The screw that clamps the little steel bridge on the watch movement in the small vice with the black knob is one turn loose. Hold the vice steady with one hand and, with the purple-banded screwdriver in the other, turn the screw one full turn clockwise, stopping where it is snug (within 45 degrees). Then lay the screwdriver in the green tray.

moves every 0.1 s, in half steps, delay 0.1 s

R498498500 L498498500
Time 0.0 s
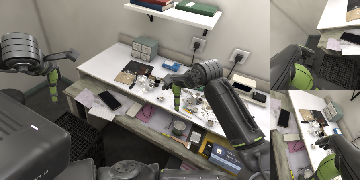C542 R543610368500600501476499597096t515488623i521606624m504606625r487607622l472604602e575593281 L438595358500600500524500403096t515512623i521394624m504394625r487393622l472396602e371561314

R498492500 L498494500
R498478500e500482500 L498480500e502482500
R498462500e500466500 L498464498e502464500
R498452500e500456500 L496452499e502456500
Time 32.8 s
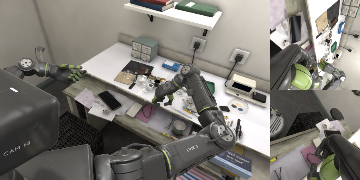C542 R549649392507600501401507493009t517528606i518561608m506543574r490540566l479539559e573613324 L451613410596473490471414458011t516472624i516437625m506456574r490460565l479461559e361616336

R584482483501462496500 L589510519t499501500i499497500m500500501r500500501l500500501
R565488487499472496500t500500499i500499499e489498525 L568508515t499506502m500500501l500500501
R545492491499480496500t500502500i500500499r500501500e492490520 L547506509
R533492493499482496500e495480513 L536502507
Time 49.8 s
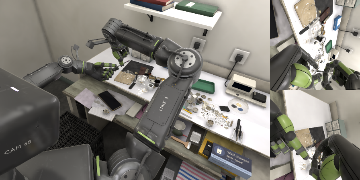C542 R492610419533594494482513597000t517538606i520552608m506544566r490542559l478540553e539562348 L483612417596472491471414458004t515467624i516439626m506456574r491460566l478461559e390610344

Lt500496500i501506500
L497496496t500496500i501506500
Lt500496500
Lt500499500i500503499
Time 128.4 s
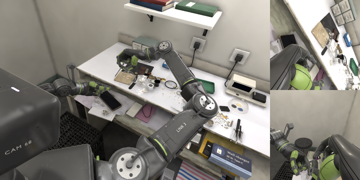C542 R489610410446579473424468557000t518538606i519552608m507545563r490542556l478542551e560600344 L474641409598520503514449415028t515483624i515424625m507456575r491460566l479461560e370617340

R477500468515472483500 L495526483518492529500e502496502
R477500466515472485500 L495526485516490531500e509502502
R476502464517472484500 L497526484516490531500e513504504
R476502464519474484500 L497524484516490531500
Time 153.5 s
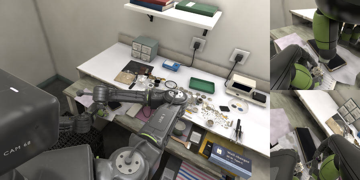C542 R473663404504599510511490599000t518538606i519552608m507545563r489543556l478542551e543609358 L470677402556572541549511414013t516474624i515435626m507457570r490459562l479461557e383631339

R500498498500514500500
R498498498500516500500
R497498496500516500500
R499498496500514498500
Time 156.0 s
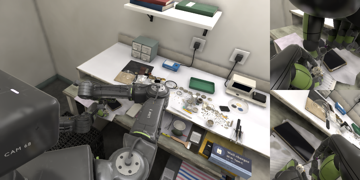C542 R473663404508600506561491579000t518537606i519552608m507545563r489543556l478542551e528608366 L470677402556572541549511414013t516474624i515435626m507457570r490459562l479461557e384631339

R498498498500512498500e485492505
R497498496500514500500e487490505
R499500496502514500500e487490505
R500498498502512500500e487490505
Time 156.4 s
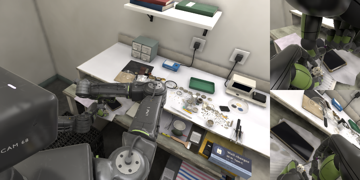C542 R473663404509599505567490574000t518538606i519552608m507545563r489543556l478542551e526607367 L470677402556572541549511414013t515474625i515435625m507457570r490459562l479461557e384630339

R498498498500512500500e487488505
R498498498500512500500
R498498498500512500500e487488505
R499498496500514500500
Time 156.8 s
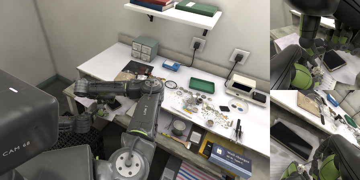C542 R473663404509599504574490567000t518537606i519552608m507545563r489543556l478542551e523605368 L470677402556572541549510414013t516473625i515435625m507457570r490459562l479461557e384631339

R499498496500514500500e486488503 Le500500500
R498498498500512500500
R498498498500512500500e486488503
R500498498500512500500
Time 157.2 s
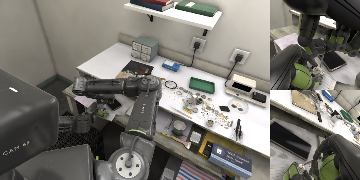C542 R473663404510599503580490559000t518538606i519552608m507545563r489543556l478542551e520602368 L470677402556572541549510414013t516473625i515435625m507457570r490459562l479461557e384631339

R500498498500512500500e484490503
R497498496500512498500
R497498496500512500500e482490504
R497500496500512500500 Lt500497499
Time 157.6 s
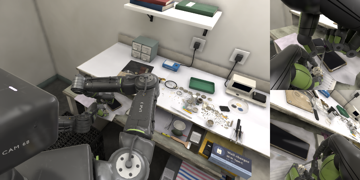C542 R473663403510599502586490551000t518538606i519552608m507545563r489543556l478542551e517600369 L470677402556572541549511414013t516473625i515435625m507457570r490459562l479461557e384630339

Re490490500
hold
hold
hold
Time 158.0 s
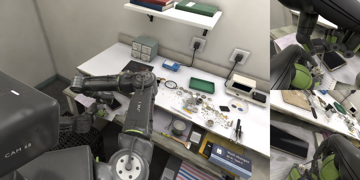C542 R473663403510599502588490547000t518538606i519552608m507545563r489543556l478542551e516598369 L470677402556572541549510414012t516473624i515435626m507457570r490459562l479461557e383631340

R500498500
hold
R500496498
R499494496e498494500
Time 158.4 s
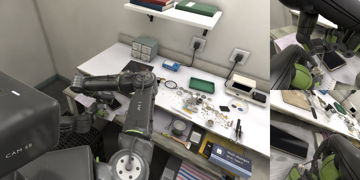C542 R473663404510599502588490547000t518538606i519552608m507545563r489543556l478542551e516598369 L470677402556572541549510414013t516473624i515435625m507457570r490459562l479461557e383631340

R499492496e498484498
R499488496e498486498
R499490496500492500500
R500490498500478500500
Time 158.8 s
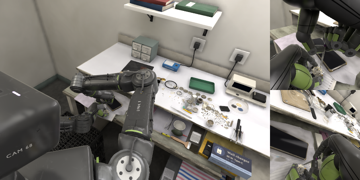C542 R473662403510599502587490548000t518538606i519552608m507545563r489543556l478542551e516596369 L470677402556572541549510414012t516473624i515435625m507457570r490459562l479461557e383631340

R500494500500468500500
R500494498500464500500
R500494498500464500500
R498496498500464500500
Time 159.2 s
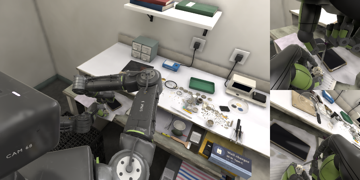C542 R473661403510599504574490567000t518538606i519552608m507545563r489543556l478542551e522594367 L470677402556572541549511414013t516473624i515435625m507457570r490459562l479461557e383631340

R500498500502464500500
R500498500502462500500e533492489
R500496498500464500500
R498496498500464500500
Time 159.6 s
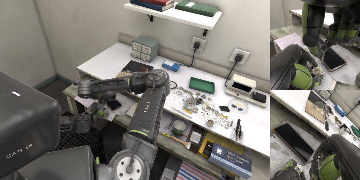C542 R473661404508599507552490585000t518538606i519552608m507545563r489543556l478542551e529592365 L470677402556572541549511414013t516473624i515435625m507457570r490459562l479461557e383631339

R500498498500464500500
R500498498500464502500
R498498498500464502500e535496483
R498498500500464500500
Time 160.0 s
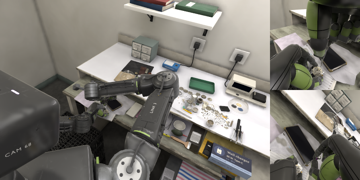C542 R473661404506599509531490595000t518538606i519552608m507545563r489543556l478542551e535592362 L470677402556572541549511414013t516473624i515435625m507457570r490459562l479461557e383631339

R498496500500464500500
R500498498500464500500
R500498498500464500500
R498498498500464502500
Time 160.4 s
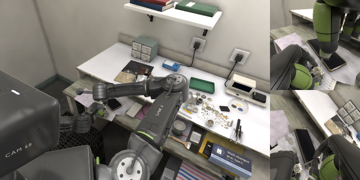C542 R473661404504599510501490600000t518538606i519552608m507545563r489543556l478542551e544593357 L470677402556572541549511414013t516473624i515435625m507457570r490459562l479461557e383631339

R498498498500464502500e532500477
R498498498500464500500
R498496500500464500500
R500496500500464500500
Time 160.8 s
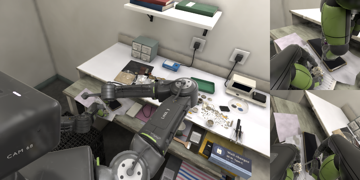C542 R473661404501599511477490597000t518538606i519552608m507545563r489543556l478542551e549593354 L470677402556572541549511414013t516473624i515435625m507457570r490459562l479461557e383631340

R498498498500464500500
R498498498500464500500e519494484
R498498498500462500500
R498498498498462500500
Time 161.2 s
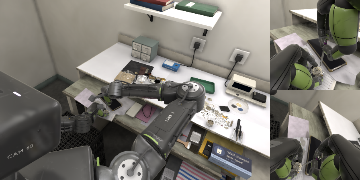C542 R473661404499599511451490587000t518538606i519552608m507545563r489543556l478542551e553593350 L470677402556572541549511414013t516473624i515435625m507457570r490459562l479461557e383631340

R498498498498464500500
R500498498500464502500
R500498498500462502500
R498498498500462500500
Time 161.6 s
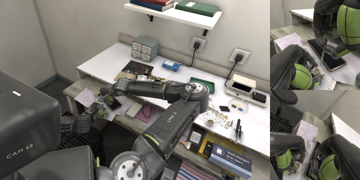C542 R473661405495599509427490568000t518538606i519552608m507545563r489543556l478542551e556592348 L470677402556572541549511414013t516473624i515435625m507457570r490459562l479461557e383631339

R496496499500462500500
R495498497500462500500
R497498496500462500500
R499498496500462500500
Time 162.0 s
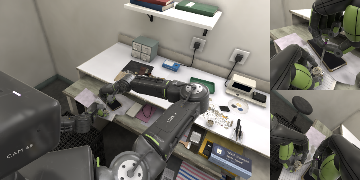C542 R472661405493599508411490545000t518538606i519552608m507545563r489543556l478542551e555594349 L470677402556572541549511414013t516473624i515435625m507457570r490459562l479461557e383631339

R498498498500462502500
R498498498500462502500
R497496496500462500500
R497496496500462500500e483514516
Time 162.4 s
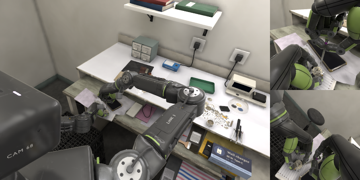C542 R472661405491599505402490520000t518538606i519552608m507545563r489543556l478542551e554599351 L470677402556572541549511414013t516473624i515435625m507457570r490459562l479461557e383631340

R497498496500462502500
R498498498500462502500
R498498498500464500500
R497498496500464500500
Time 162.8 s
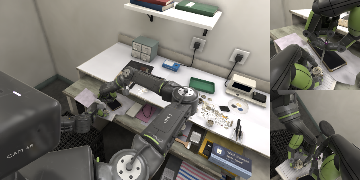C542 R472661405489599502401490492000t518538606i519552608m507545563r489543556l478542551e549602355 L470677402556572541549511414013t516473624i515435625m507457570r490459562l479461557e383631340

R499498496502464500500e471506520
R499500496502464500500
R498500498500462500500
R498500498500464500500
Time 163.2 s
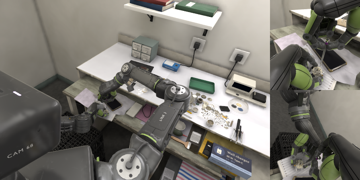C542 R472661405489599501406490468000t518538606i519552608m507545563r489543556l478542551e544603358 L470677402556572541549511414013t516473624i515435625m507457570r490459562l479461557e383631340

R497500496500474500500
R500502498500492500500e489498506
R500500498500504498500
Rt500505497i501496498
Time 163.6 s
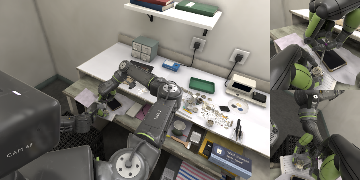C542 R472662405489599498413489452000t518538606i519552608m507545563r489543556l478542551e539605361 L470677402556572541549510414013t516473624i515435625m507457570r490459562l479461557e383631339

hold
R500498498
hold
hold
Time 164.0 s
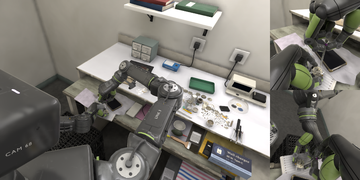C542 R472662405490599498412490454000t517538606i519553608m507545563r489543556l478542551e539604361 L470677402556572541549511414013t516473624i515435625m507457570r490459562l479461557e383631339

R499498496
R499500494
hold
hold
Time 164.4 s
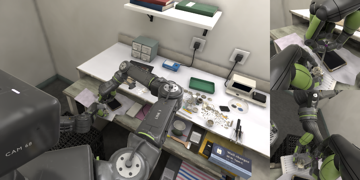C542 R472663404490599498412490454000t517538606i519553608m507545563r489543556l478542551e540604361 L470677402556572541549511414013t516473624i515435625m507457570r490459562l479461557e383631339

hold
R497500496
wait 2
R498498498500502500500
hold
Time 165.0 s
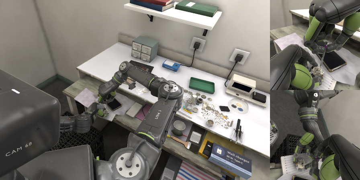C542 R472663404490599498412490454000t517538606i519553608m507545563r489543556l478542551e540604361 L470677402556572541549511414013t516473624i515435625m507457570r490459562l479461557e383631339

hold
hold
R502496498
hold
hold
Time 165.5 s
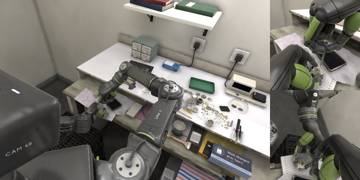C542 R472663404490599498412490454000t517538606i519553608m507545563r489543556l478542551e540604361 L470677402556572541549511414013t516473624i515435625m507457570r490459562l479461557e383631339

hold
hold
R498500498
hold
R499500496
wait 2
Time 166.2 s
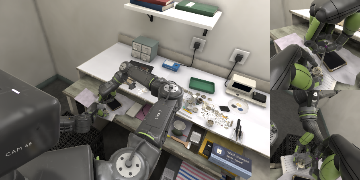C542 R472663404490599498412490454000t517538605i519553608m507545563r489543556l478542551e540605361 L470677402556572541549511414013t516473624i515435625m507457570r490459562l479461557e383631339

hold
R498500498500502500500
R498500498500504500500
R500498498502508500500
R500498498502510500500
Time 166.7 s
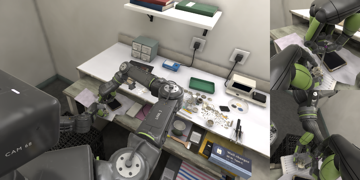C542 R472663404490599498411490456000t517538605i519553608m507545563r489543556l478542551e541605360 L470677402556572541549511414013t516473624i515435625m507457570r490459562l479461557e383631339

R500498498500510500500
R498498498500510500500
R498498498500510500500t501504498
R497498496500510500500
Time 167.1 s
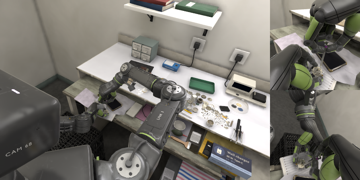C542 R472663405489599500407490463000t517538605i519553608m507545563r489543556l478542551e543604359 L470677402556572541549511414013t516473624i515435625m507457570r490459562l479461557e383631339

R500498498500512500500
R500498498500512500500
R498498498500510500500
R498498498500510500500
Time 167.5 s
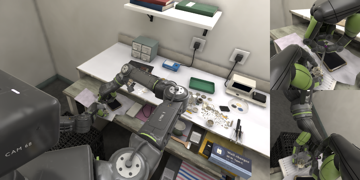C542 R472663405489599500405490471000t517538605i519553608m507545563r489543556l478542551e545604358 L470677402556572541549511414013t516473624i515435625m507457570r490459562l479461557e383631339

R500498498500510500500
R499498496500510500500
R500498498502510500500
R498500498502510500500e507492495 Le502500502
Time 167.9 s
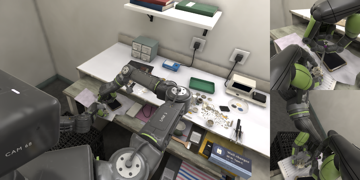C542 R472663405489599501403490479000t517538605i519552608m507545563r489543556l478542551e547604356 L470677402556572541549511414013t516473624i515435625m507457570r490459562l479461557e383631339

R498500498500512500500
R500498498500512500500
R500498498500510500500
R500498498500510500500
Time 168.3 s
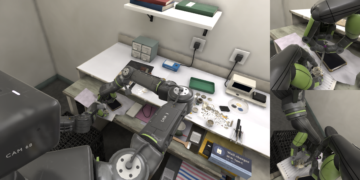C542 R472663405490599502401490487000t517538605i519552608m507545563r489543556l478542551e549603355 L470677402556572541549510414013t516473624i515435625m507457570r490459562l479461557e383631340

R497498496500510500500
R497500496500510500500
R500500498500510500500
R500498498500512500500
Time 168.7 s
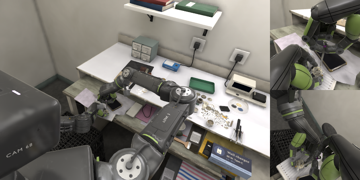C542 R472663405490599503401490493000t517538605i519552608m507545563r489543556l478542551e550602354 L470677402556572541549511414013t516473624i515435625m507457570r490459562l479461557e383631340

R500498498500512500500
R499500496500510500500
R497500496500510500500
R500498498500510500500
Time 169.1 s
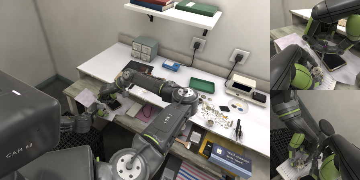C542 R472663405490599503401490502000t517538605i519552608m507545563r489543556l478542551e552602353 L470677402556572541549511414013t516473624i515435625m507457570r490459562l479461557e383631340

R500498498502510500500
R500500498500512500500
R498500498500512498500
R498500498500510498500t502504499
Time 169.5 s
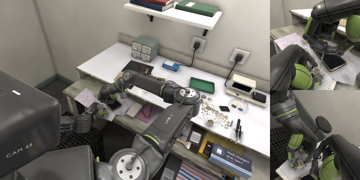C542 R472663405490599504401490511000t517538605i519552608m507545563r489543556l478542551e553601352 L470677402556572541549511414013t516473624i515435625m507457570r490459562l479461557e383631340

hold
hold
R499500496
hold
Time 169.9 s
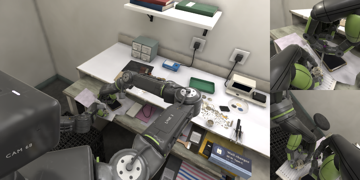C542 R472663405491599505401490514000t518538606i519552608m507545563r489543556l478542551e553601352 L470677402556572541549511414013t516473624i515435625m507457570r490459562l479461557e383631340

hold
R500500498500502500500
R500500498500504500500
R499500496500506500500
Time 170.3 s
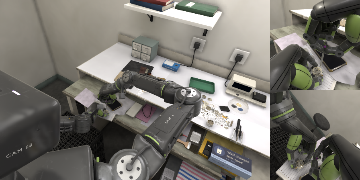C542 R472663405491599505402490515000t518538606i519552608m507545563r489543556l478542551e553600351 L470677402556572541549511414013t516473624i515435625m507457570r490459562l479461557e383631340

R499500496500508500500
R500500498500510500500e502490498
R500500498502508500500
R499500496502508500500
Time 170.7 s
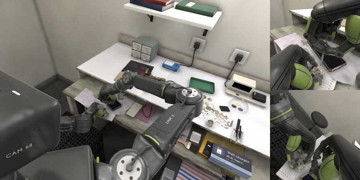C542 R472663405491599505403490520000t518538606i519552608m507545563r489543556l478542551e554599351 L470677402556572541549511414013t516473624i515435625m507457570r490459562l479461557e383631340

R499500496500510500500
R499500496500510500500
R498500498500508498500
R500500498500508498500
